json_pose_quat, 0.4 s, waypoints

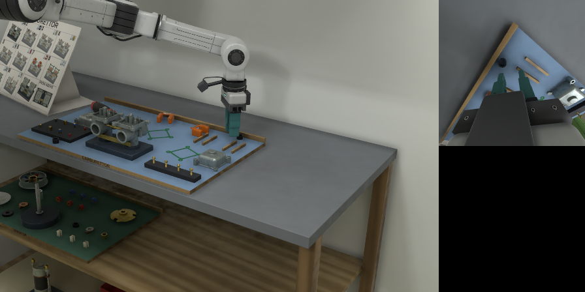R 848 -248 49, 0 0 -100, -69 -72 0, 30. Base. Camera -581 -1080 705, 78 48 -39, 53 -85 2
{"arm": {"position": [0.848, -0.248, 0.049], "rotation": [0.001, -0.927, 0.375, 0.001], "gripper": 0.030}, "base": [0.000, 0.000, 0.000]}

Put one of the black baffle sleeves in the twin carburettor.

{"arm": {"position": [0.868, -0.254, 0.049], "rotation": [0.001, -0.997, 0.077, 0.003]}}
